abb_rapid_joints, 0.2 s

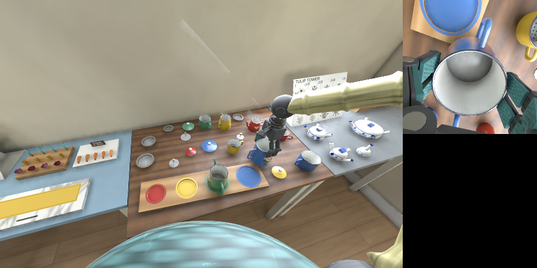R joints 140 52 25 125 -77 -57 -51, 589 -324 930, 0 0 -100, 97 23 0, 89. Torso joints 639. Base. Camera 132 -4 1489, 70 -2 -71, -3 -100 0
MoveAbsJ [139.7,51.9,24.5,124.9,-77.0,-56.8,-51.0], vmax, fine, tool0;
g_MoveTo 88.6;
Set_torso [638.7];
Set_base [0.0,0.0,0.0];

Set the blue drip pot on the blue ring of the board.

MoveAbsJ [139.8,52.1,24.9,126.5,-77.7,-56.9,-58.3], vmax, fine, tool0;
g_MoveTo 79.0;
